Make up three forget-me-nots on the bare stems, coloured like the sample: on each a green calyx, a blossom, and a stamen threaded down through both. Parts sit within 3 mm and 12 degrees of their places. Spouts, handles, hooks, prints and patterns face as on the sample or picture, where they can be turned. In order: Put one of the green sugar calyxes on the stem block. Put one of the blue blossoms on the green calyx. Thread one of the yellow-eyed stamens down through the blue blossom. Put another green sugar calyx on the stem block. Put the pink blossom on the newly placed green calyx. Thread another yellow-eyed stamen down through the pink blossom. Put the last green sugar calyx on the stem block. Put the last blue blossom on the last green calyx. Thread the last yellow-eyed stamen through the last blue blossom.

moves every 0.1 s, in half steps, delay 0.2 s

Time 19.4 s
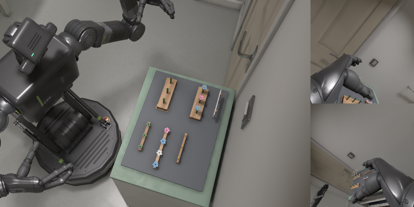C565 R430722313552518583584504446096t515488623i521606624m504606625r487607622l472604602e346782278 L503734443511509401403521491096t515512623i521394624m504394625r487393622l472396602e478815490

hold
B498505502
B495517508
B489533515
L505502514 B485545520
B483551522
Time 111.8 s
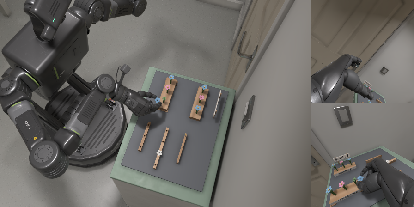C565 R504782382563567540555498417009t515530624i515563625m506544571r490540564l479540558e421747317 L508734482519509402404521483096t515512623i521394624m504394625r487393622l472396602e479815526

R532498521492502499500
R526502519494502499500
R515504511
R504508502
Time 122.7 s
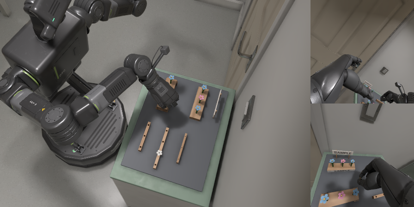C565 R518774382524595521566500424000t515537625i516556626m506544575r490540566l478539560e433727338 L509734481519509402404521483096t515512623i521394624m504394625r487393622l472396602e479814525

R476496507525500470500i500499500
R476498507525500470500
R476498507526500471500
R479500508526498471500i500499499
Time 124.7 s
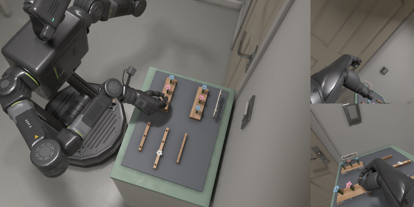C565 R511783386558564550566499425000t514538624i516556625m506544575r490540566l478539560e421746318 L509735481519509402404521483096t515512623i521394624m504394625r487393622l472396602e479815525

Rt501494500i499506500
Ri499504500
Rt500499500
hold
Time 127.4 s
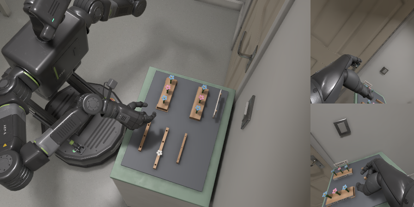C565 R497768367559564550566499425017t515524624i516569625m506544575r490540566l478539560e396741307 L508734482519509402404521483096t515512623i521394624m504394625r487393622l472396602e479815525

hold
hold
hold
hold
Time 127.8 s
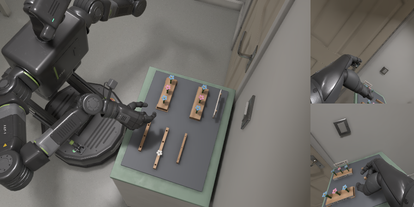C565 R497768367558564550566499425017t515524624i516569625m506544575r490540566l478539560e396741307 L508734482519509402404521483096t515512623i521394624m504394625r487393622l472396602e479815525

hold
hold
hold
hold
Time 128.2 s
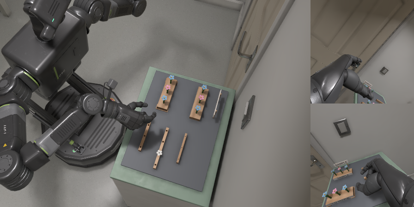C565 R497768367558564550566499425017t515524624i516569625m506544575r490540566l478539560e396741307 L508734482519509402404521483096t515512623i521394624m504394625r487393622l472396602e479815525

done
